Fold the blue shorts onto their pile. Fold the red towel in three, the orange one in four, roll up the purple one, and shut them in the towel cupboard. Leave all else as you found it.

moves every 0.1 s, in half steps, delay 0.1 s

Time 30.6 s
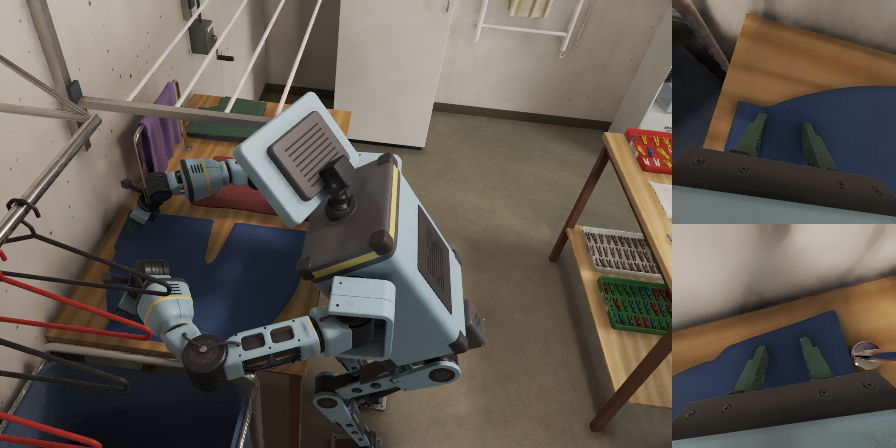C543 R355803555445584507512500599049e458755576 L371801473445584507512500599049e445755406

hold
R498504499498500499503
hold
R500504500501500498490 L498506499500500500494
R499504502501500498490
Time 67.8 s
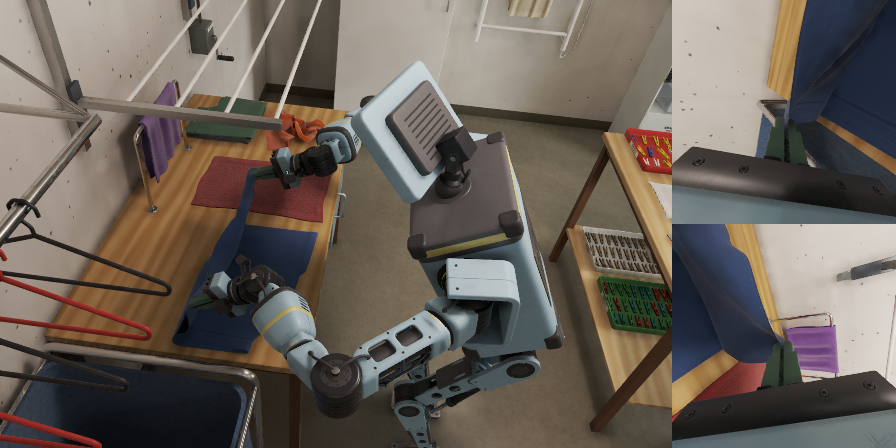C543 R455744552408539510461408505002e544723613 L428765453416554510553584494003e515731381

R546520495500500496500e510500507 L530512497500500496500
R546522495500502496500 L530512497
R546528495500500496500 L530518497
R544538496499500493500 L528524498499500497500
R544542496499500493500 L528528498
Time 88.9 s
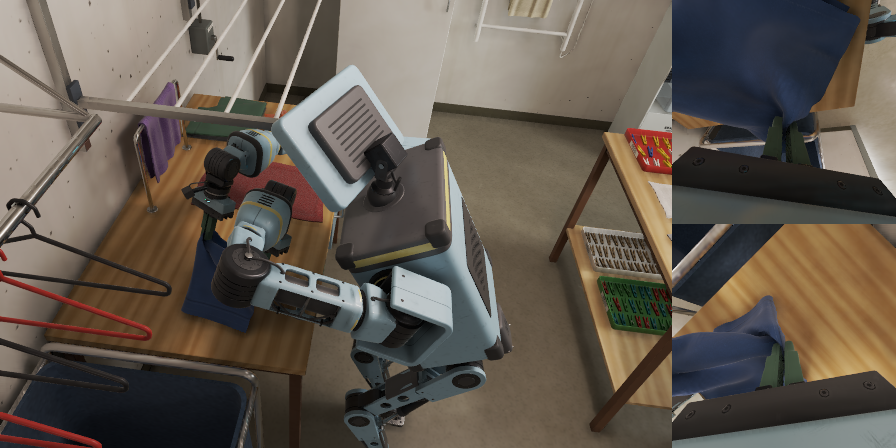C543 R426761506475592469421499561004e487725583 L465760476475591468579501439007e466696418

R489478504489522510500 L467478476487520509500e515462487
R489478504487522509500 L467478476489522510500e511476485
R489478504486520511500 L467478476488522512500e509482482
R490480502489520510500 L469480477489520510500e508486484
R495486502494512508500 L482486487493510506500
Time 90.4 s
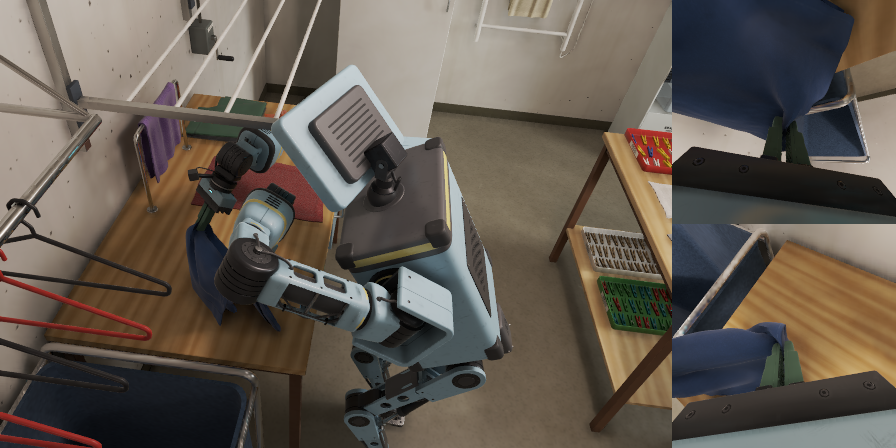C543 R422754507455582465438500579004e490726588 L453753468455582464562500421007e470686413

hold
hold
hold
hold
hold
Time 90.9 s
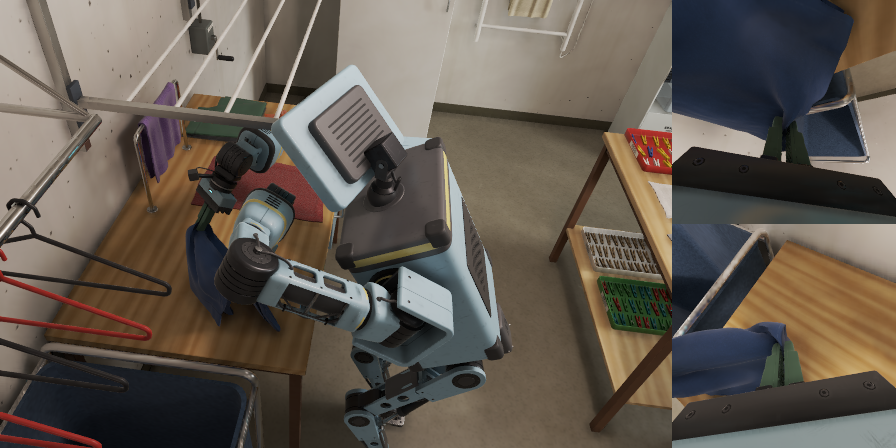C543 R422754507455582465438500579004e490726588 L453753468455582464562500421007e470686413

hold
hold
hold
hold
hold
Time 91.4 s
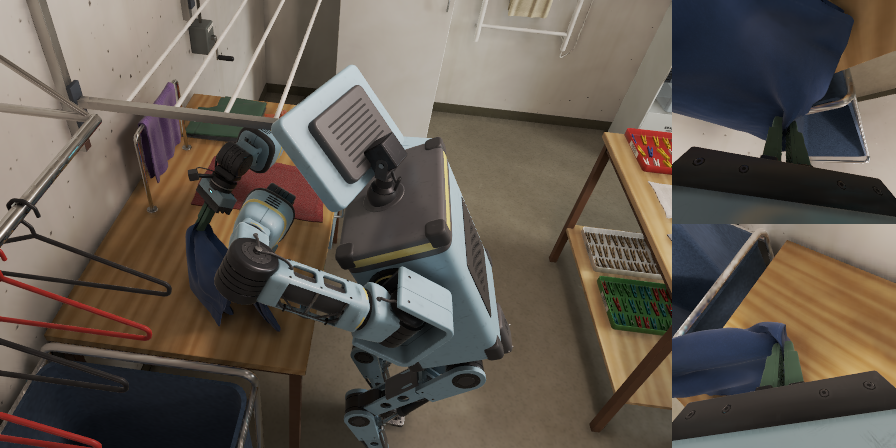C543 R422754507455582465438500579004e490726588 L453753468455582464562500421007e470686413

hold
hold
hold
hold
hold
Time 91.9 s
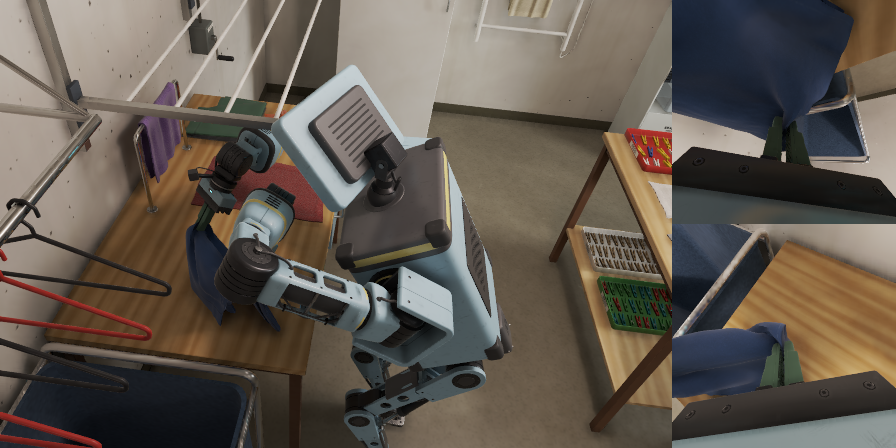C543 R422754507455582465438500579004e490726588 L453753468455582464562500421007e470686413

hold
hold
hold
hold
hold
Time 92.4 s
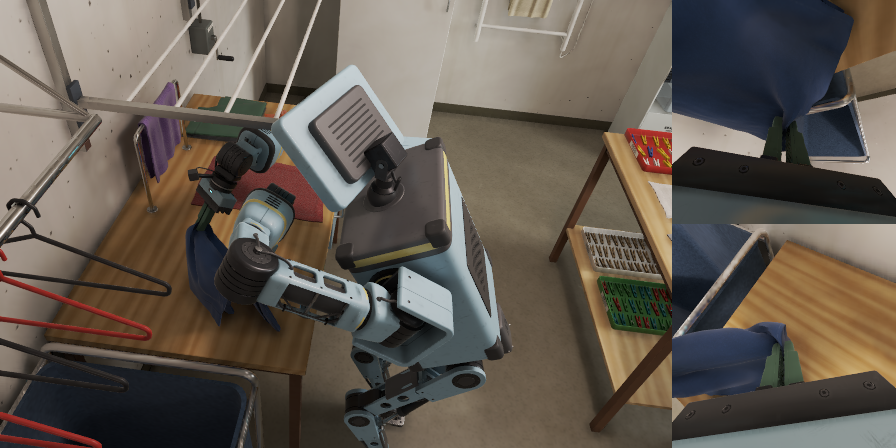C543 R422754507455582465438500579004e490726588 L453753468455582464562500421007e470686413

hold
R494490508497510505500 L482492500496508505500
R489482515494518513500 L462482502492516512500
R487478518492522516500 L454478503493520514500
R488480516491522515500 L454478503493522514500
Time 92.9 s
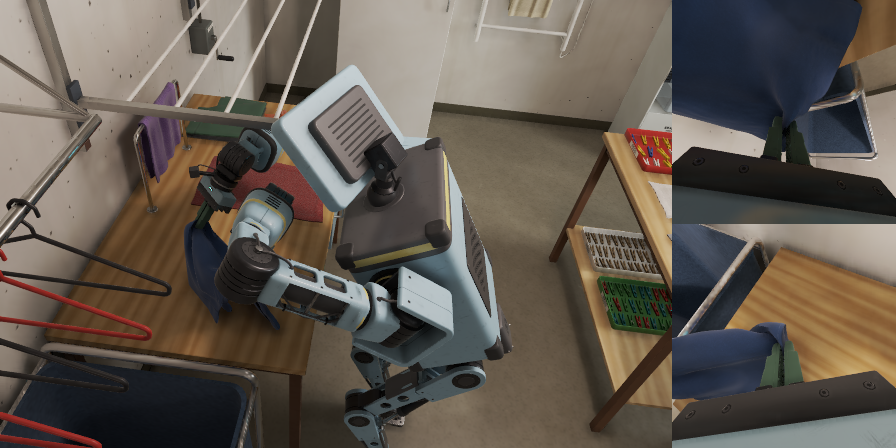C543 R421752508449579466443499582004e491726589 L449751468450579465557500418007e470686413

R488478516491522514500 L454478503493522514500
R488478516493520514500 L454478503492522516500
R488478516493520514500 L456478504491522515500
R487480518493522514500 L456480504491520514500e508486493
R487480518493522514500 L456478504493520514500
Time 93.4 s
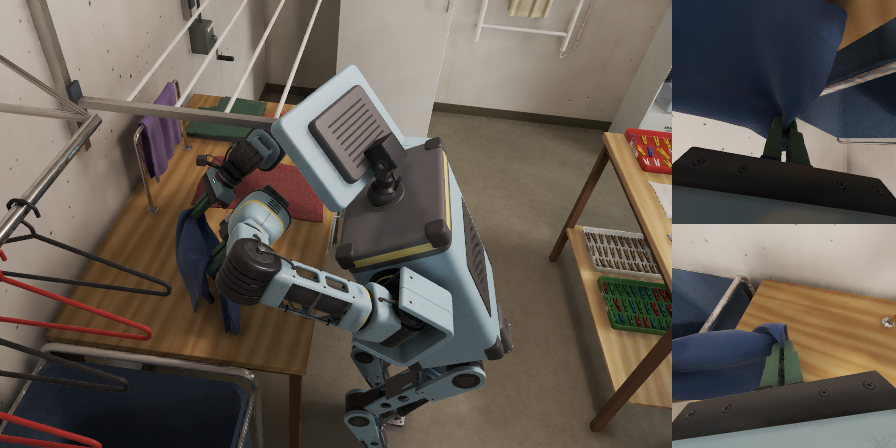C543 R418746513433569472460499592004e494726592 L437746469433569472540501408007e471684411

R488478516492522516500 L456478504493522514500
R486480516494522517500 L454480505495522515500
R482482514499520517500 L450482507499520517500
R483482512499520515500 L449482509499520517500
R484482510499522517500 L450484507499522517500
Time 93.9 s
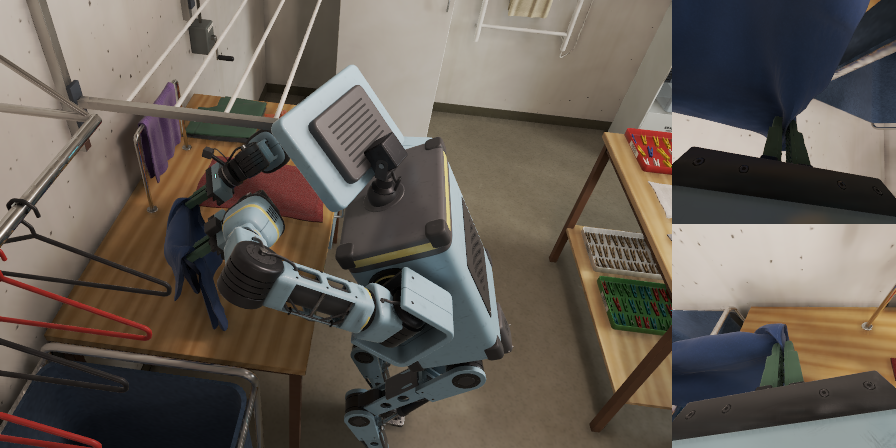C543 R414741517419557483479499598004e494728593 L424740471420558483521501402007e472682407

R483482512499522517500 L450482507499522517500
R483484512499522517500 L450482507499522517500
R483484512499522517500 L450482507499522517500
R485484513499522517500 L450482507499520517500e501506485
R485482513499520515500e490494484 L450482507499520517500e501506485
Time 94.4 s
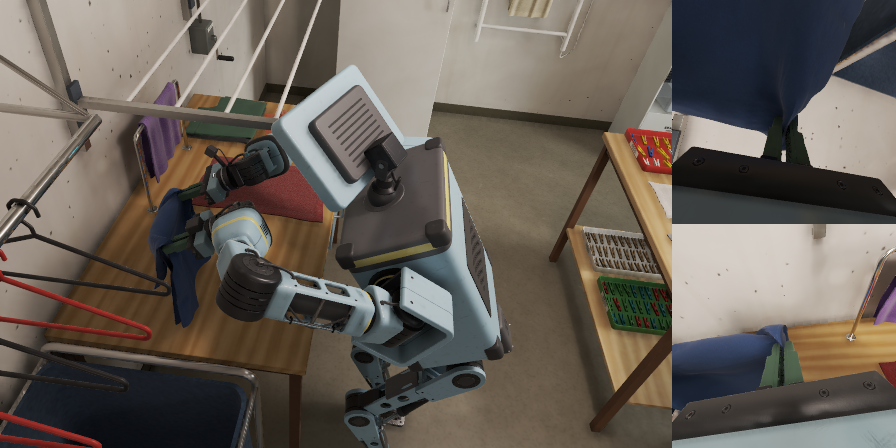C543 R409737520410544500499499600004e491729589 L410736473410544499501501400007e472685402

R485482513499520515500 L456482508499520517500e499510484
L473490505499512511500
R498498504500506504500 L491496500
R501498503
L501498498500500500500
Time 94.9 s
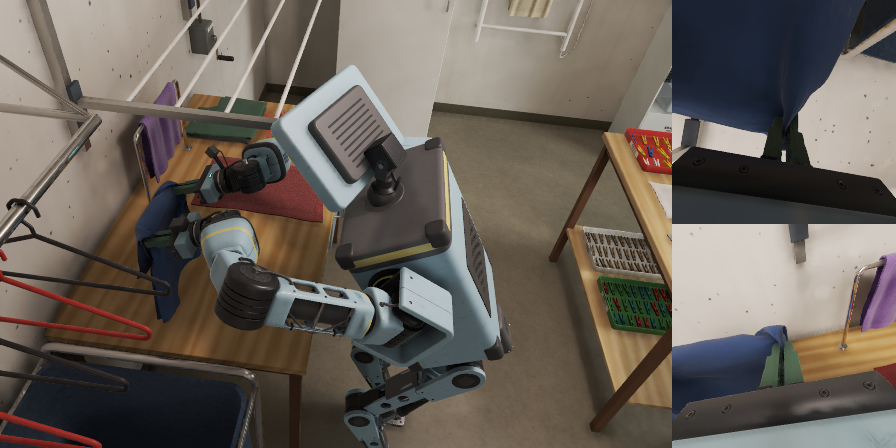C543 R407734522407534512512500599004e489729585 L401733475407534511489500401007e472686399

L501500498
hold
hold
hold
hold
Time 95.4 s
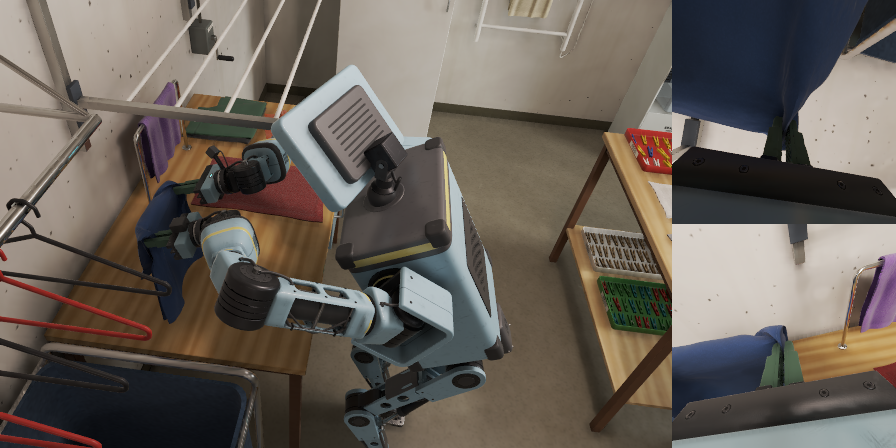C543 R407733522407534512513500599004e489729585 L401733475407535511488500401007e472686399

hold
hold
hold
hold
hold
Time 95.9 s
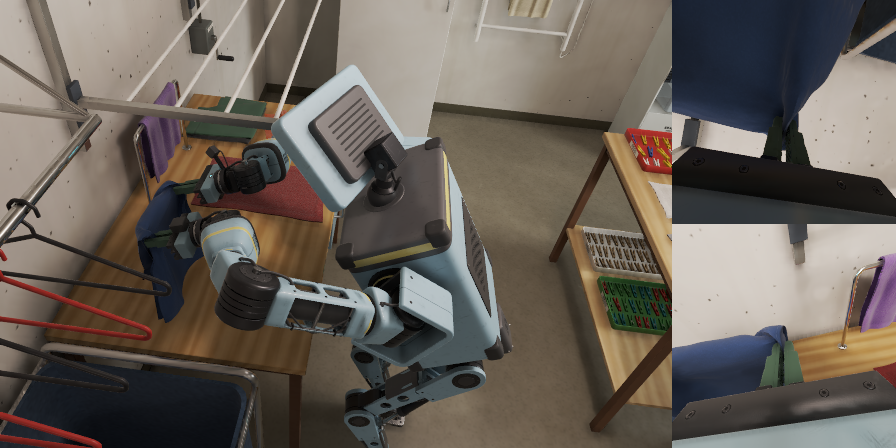C543 R407733522407534512513500599004e489729585 L401733475407535511488500401007e472686399

Le494516493
L500500500e486540482
Le481560474
Le482564476
Le484564482
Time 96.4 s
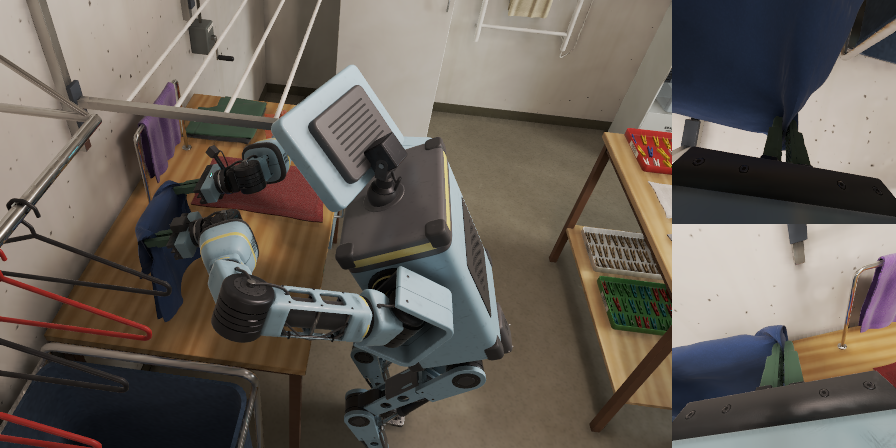C543 R407733522407534512513500599004e489729585 L401733475407535511488500401007e469694396

Le486566482
Le487566490
Re500502500 L499500497e490568493
Le492572494
R500498500500500500500 Le494570499
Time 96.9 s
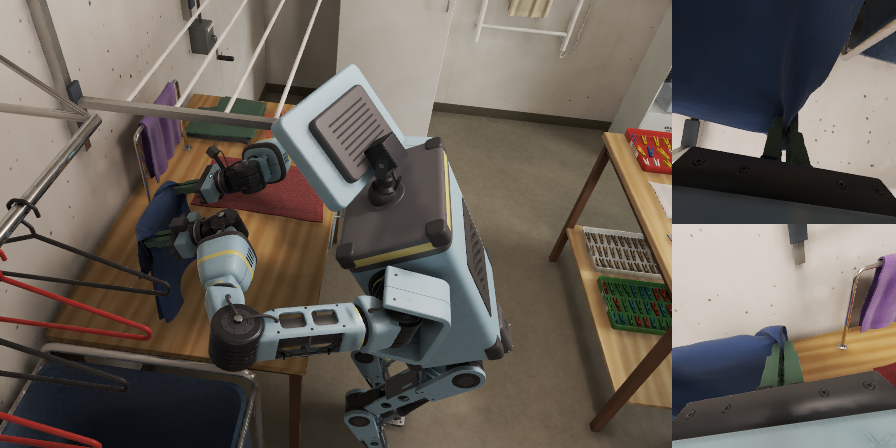C543 R407734522407534512513500599004e489729585 L401733475407535511488500401007e466712392

Le496566505
Le498564508
L500502500e499566515
R501500503 Le501556512
hold
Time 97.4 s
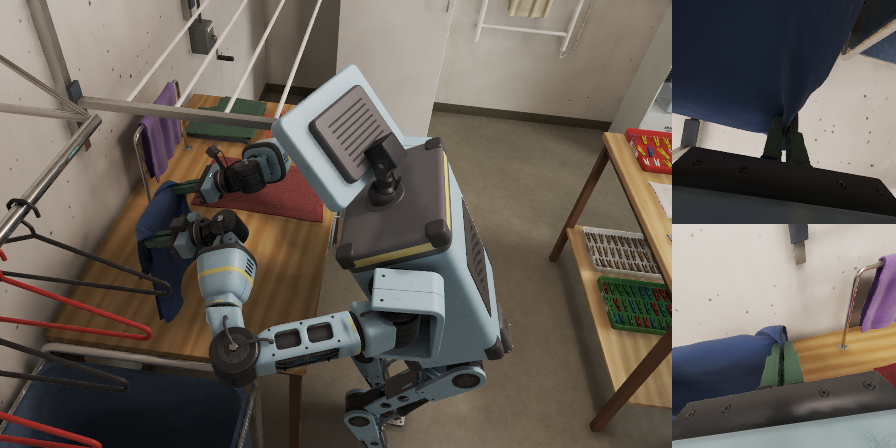C543 R407733522407534511512500599004e489729585 L401732475407535511488500401007e465730394

hold
hold
hold
hold
hold
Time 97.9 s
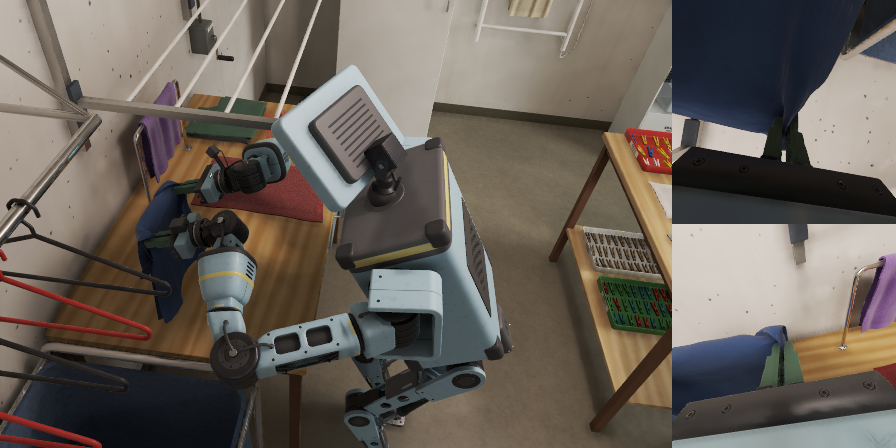C543 R407733522407534511512500599004e489729585 L401733475407534511488500401007e465733395

B500499500
B500497500
B500495500
B500494500
B500493500
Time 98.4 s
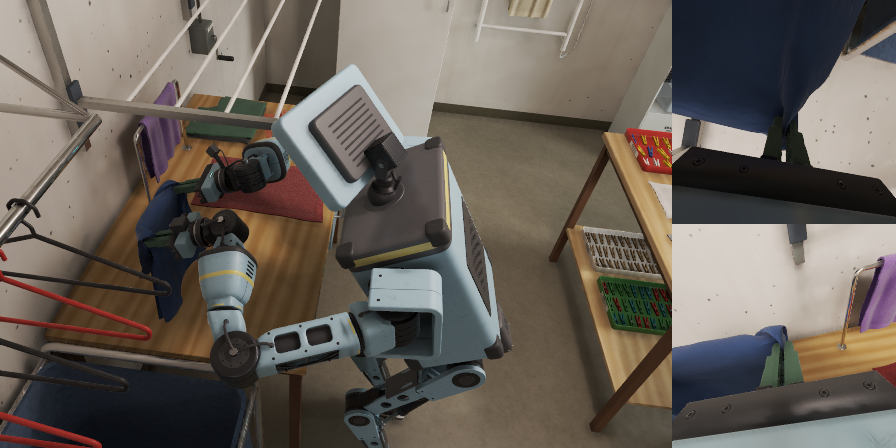C543 R407733523407534511512500599004e489729587 L401733476407534511488500401007e465733396

B500491500
B500489500
B500488500
B500486500
L501500498 B500485500
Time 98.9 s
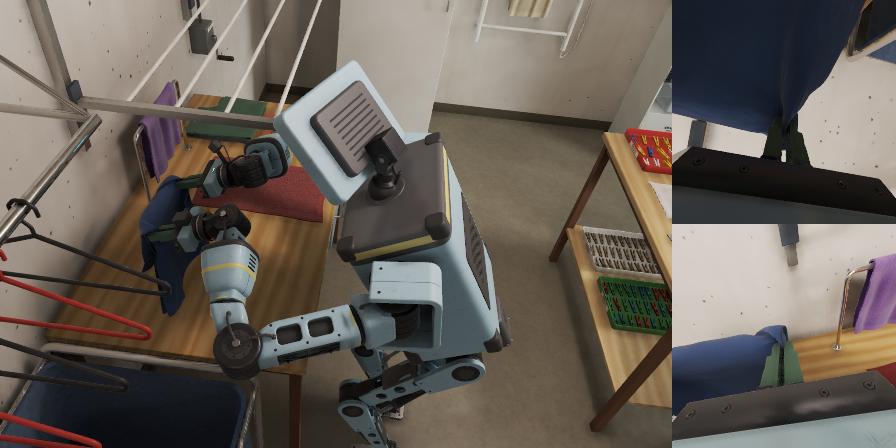C543 R407733529407534511512500599004e490729592 L402733481407534511488500401007e465733401

B500483500
B500481500
B500480501
B500479501
B500478500
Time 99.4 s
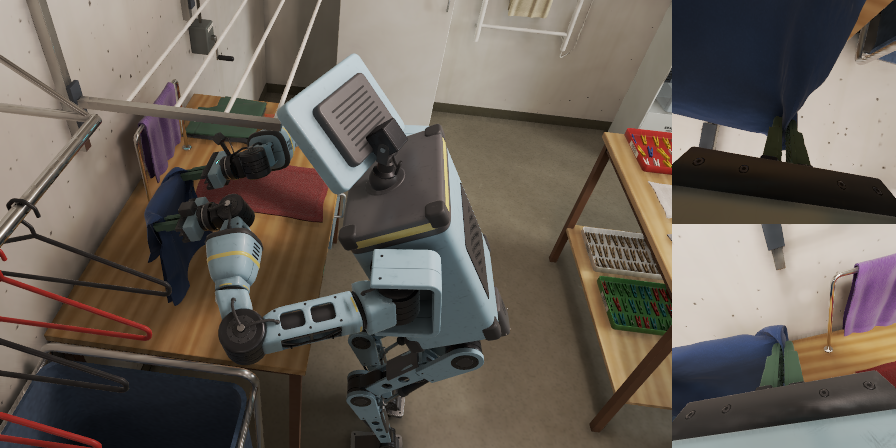C543 R409733538407534511512500599004e491729601 L403733490407534511488500401007e467733410

B500476500
B500475500
B500473500
B500472500
B501471500
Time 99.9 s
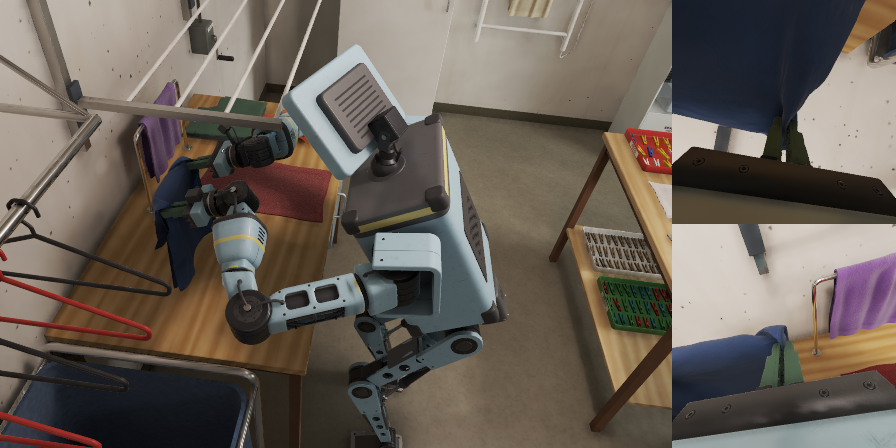C543 R410733551407534511512500599004e492729614 L405733503407534511488500401007e468733423

B501470500
B500469501
B500468501
B500467500
B500466500
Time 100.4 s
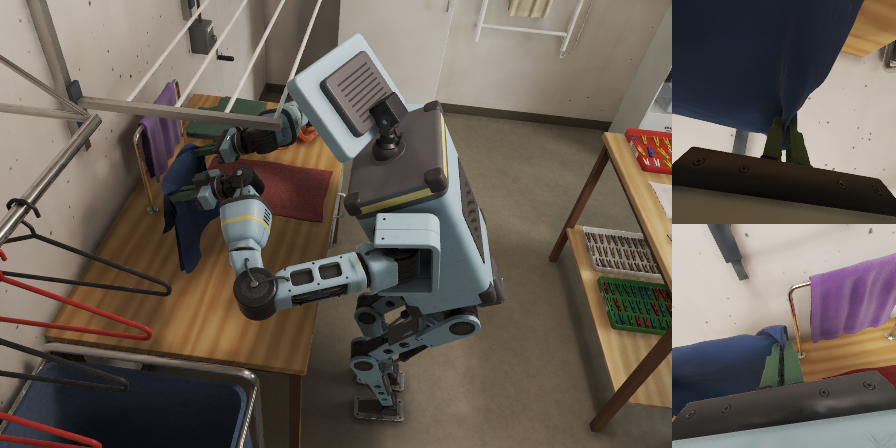C543 R412733567407534511512500599004e494729630 L407733519407534511488500401007e470733439

B500465500
B500464500
B500463500
B501462501
B501461501
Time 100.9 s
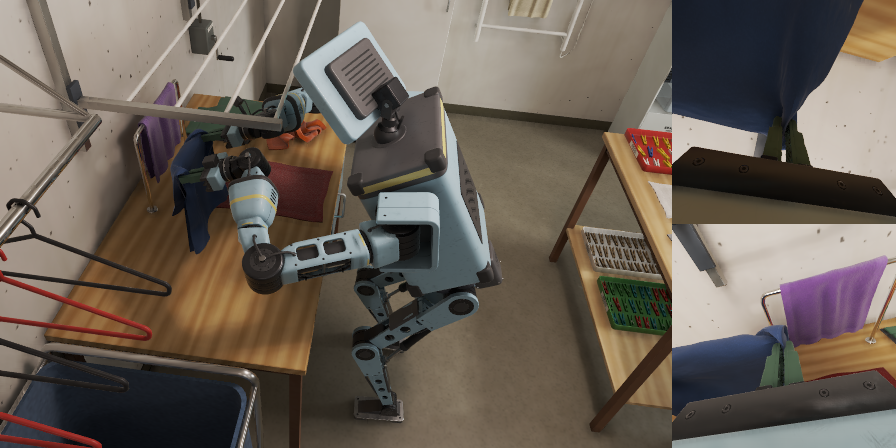C543 R414733586407534511512500599004e496729649 L409733539407534511488500401007e473733458

B500461500
B500461500
B500461500
B500460501
B500460501
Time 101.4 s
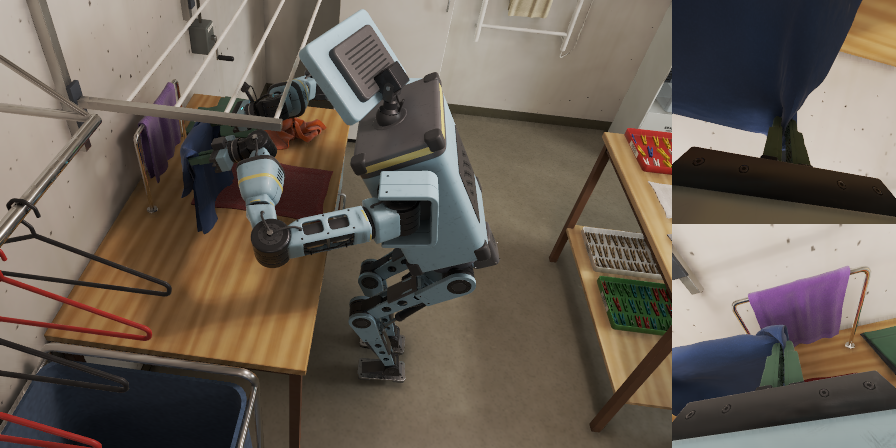C543 R417733607407534511512500599004e498729670 L411733559407534511488500401007e475733479

B501459500
B501459500
B500459500
B500459501
B500459500
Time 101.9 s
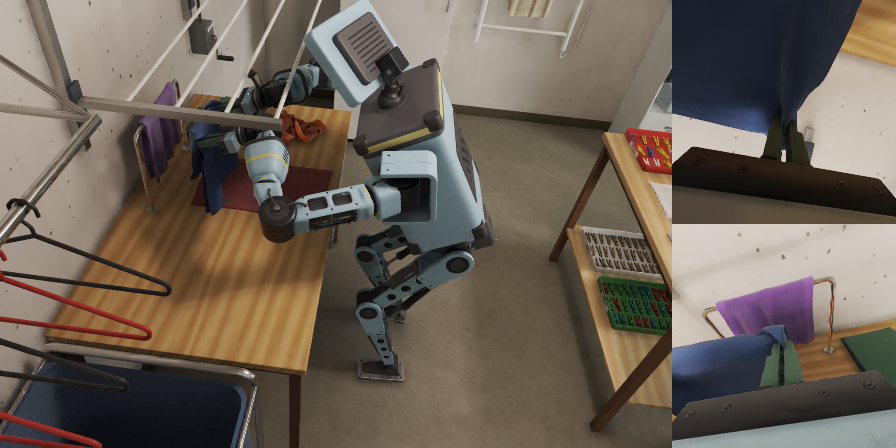C543 R419733629407534511512500599004e501729692 L413733581407535511489500401007e478733501

B500458500
B500459500
B501459501
B501459501
B500460500
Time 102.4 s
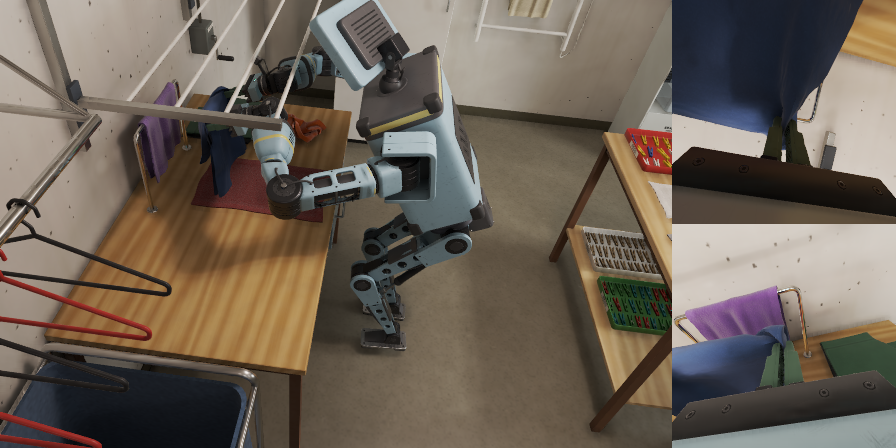C543 R421733651407534511511500599004e503729715 L416733603407534511489500401007e480733523

B500460500
B500460500
B500460501
B500461501
B501462500
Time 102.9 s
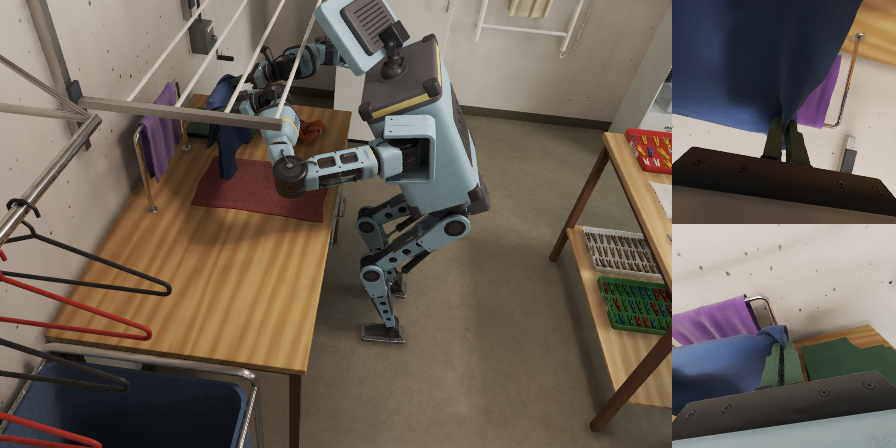C543 R424733672407534511511500599004e505729736 L418733625407534511489500401007e483733545

B501463500
B500463500
B500464500
B500465500
R500500500 B500466501
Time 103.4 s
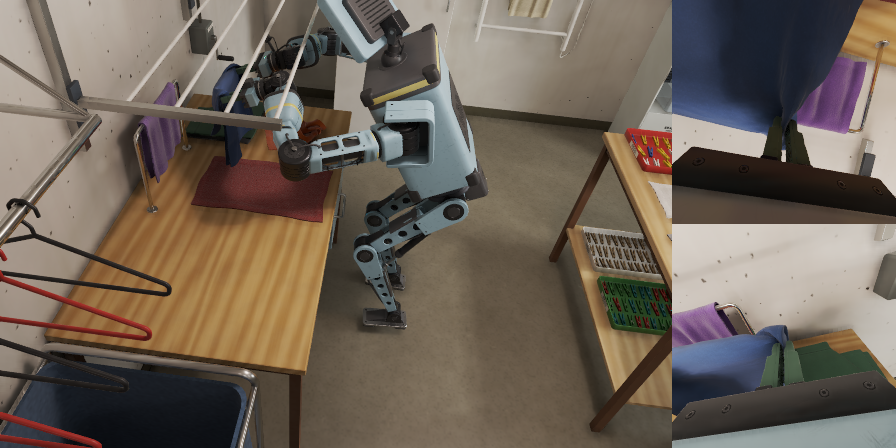C543 R426733692407534510511500599004e507729756 L421733645407534511489500401007e485733565

B500467501
B500468500
B500469500
B500469500
B501470500
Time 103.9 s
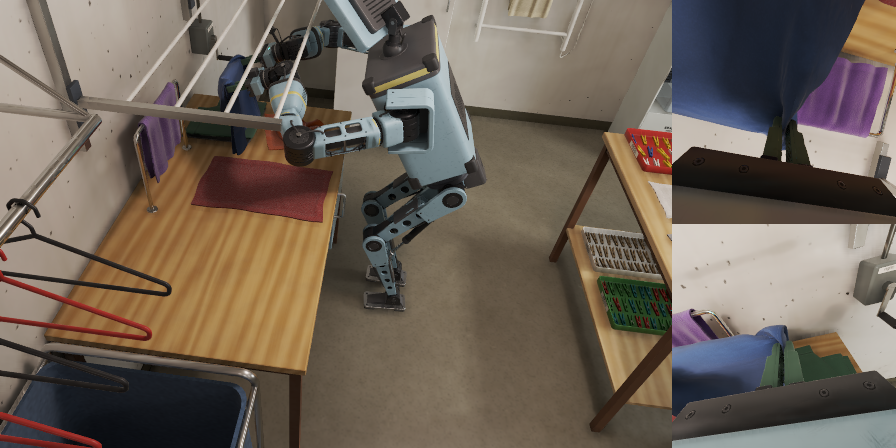C543 R428733710407534510511500599004e509729774 L423733662407534510489500401007e487733583

B501472500
B500474501
B500475501
B500476500
B500477500
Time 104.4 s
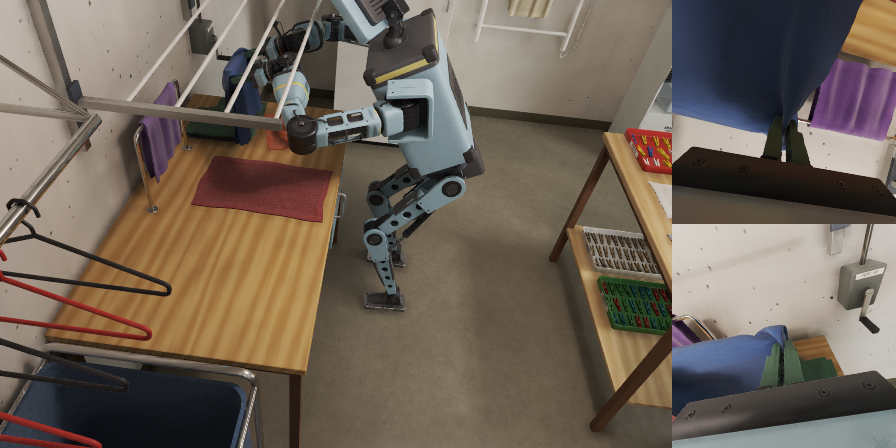C543 R429733724407534510511500599004e510729789 L424733677407534510489500401007e489733597

B500478500
B500480500
B500482500
B500483500
B500484500
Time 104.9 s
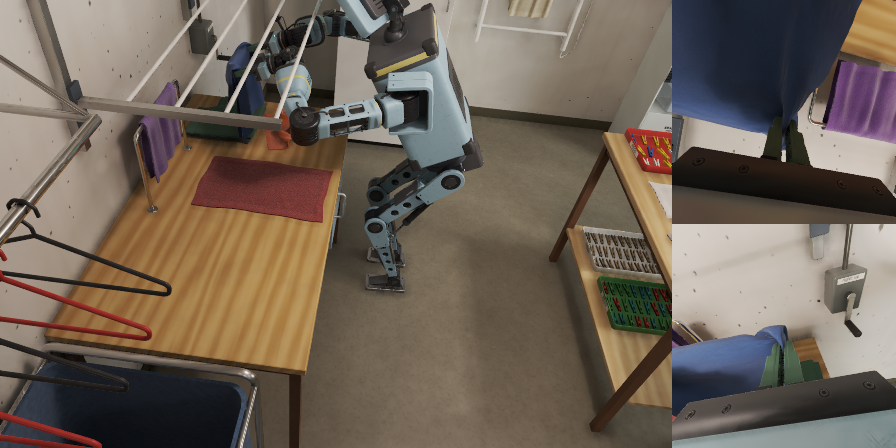C543 R430734736407534510511500599004e512729800 L425733688407534510489500401007e490733609

B500486500
B500488500
B500489500
B500491500
B500492500
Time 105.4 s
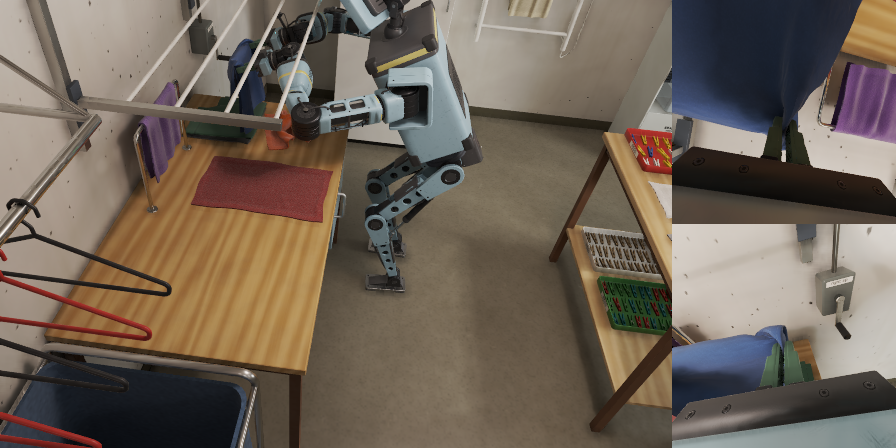C543 R431733743407534510511500599004e512729807 L426733696407534510489500401007e491733616

B500494500
B500496500
B500497500
hold
hold
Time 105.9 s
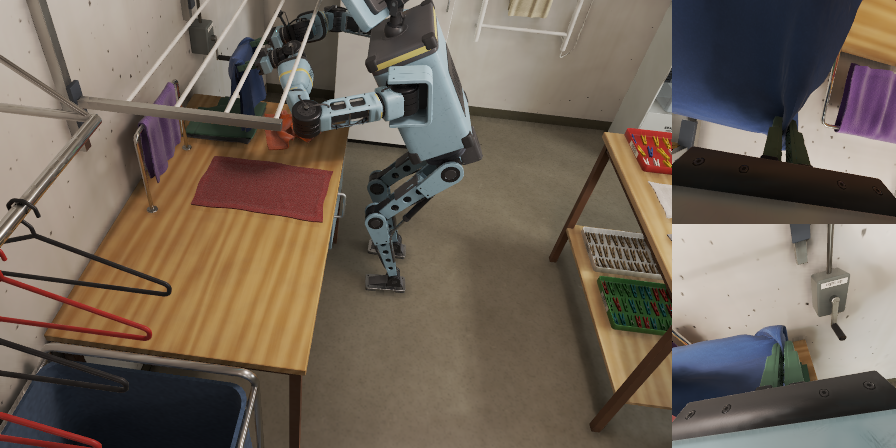C543 R431733746407534510511500599004e513729810 L426733699407534510489500401007e491733619

hold
hold
R500500500
hold
hold
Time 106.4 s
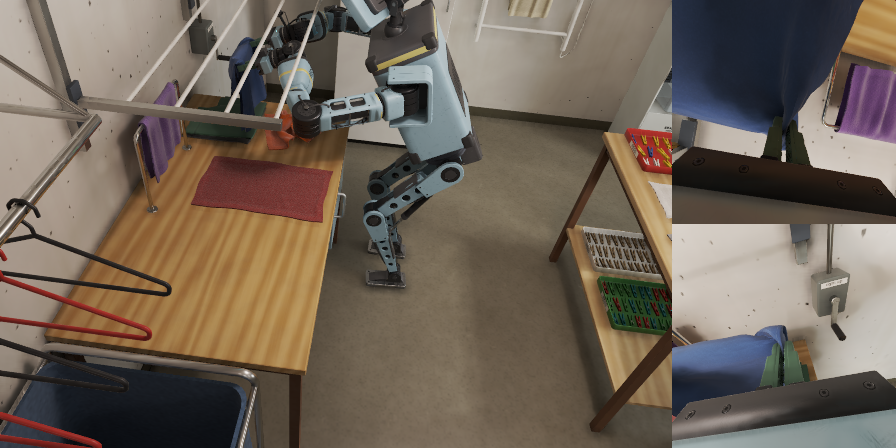C543 R431734746407534510511500599004e513729810 L426733699407534510489500401007e491733619

hold
hold
hold
hold
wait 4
B502500500
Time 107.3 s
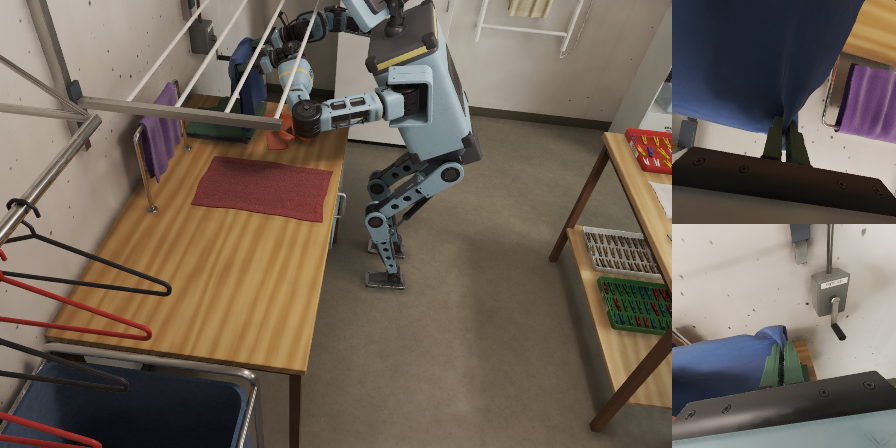C543 R431734746407534510511500599004e513729810 L426733699407534510489500401007e491733619

B504500500
B504500500
hold
hold
hold
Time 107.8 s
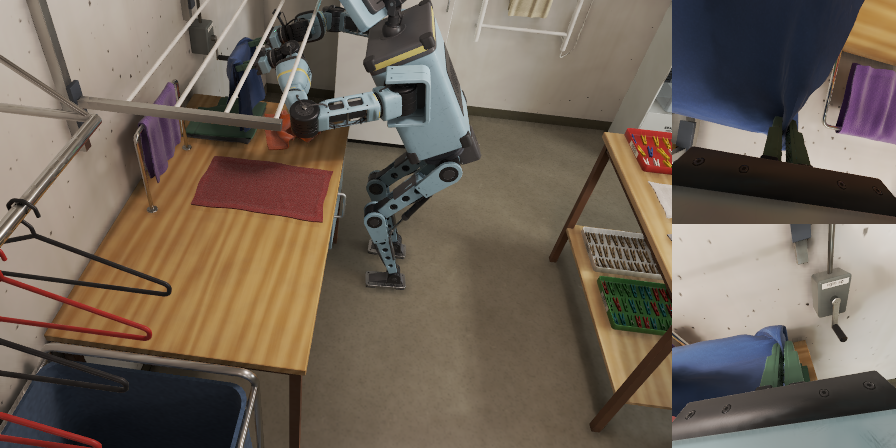C543 R430734746407534510511500599004e511729810 L425733699407535510489500401007e490733619

hold
hold
R500500500 L500500500
hold
hold
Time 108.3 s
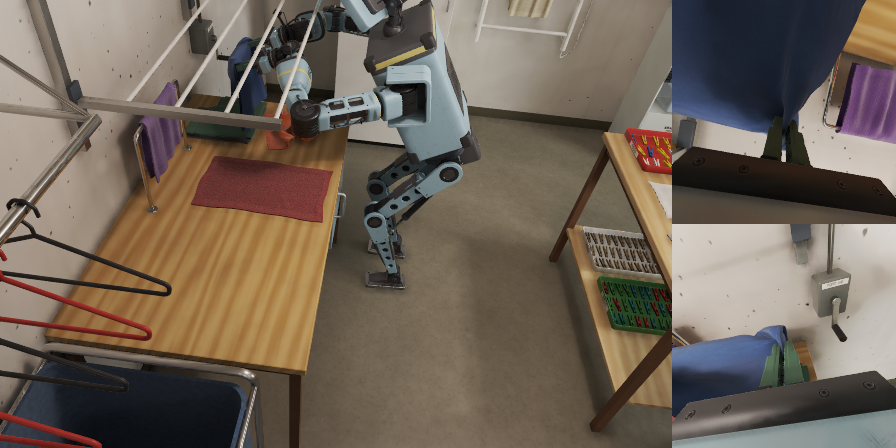C543 R430734746407534510511500599004e511729810 L425733699407534510489500401007e490733619

hold
hold
hold
hold
hold
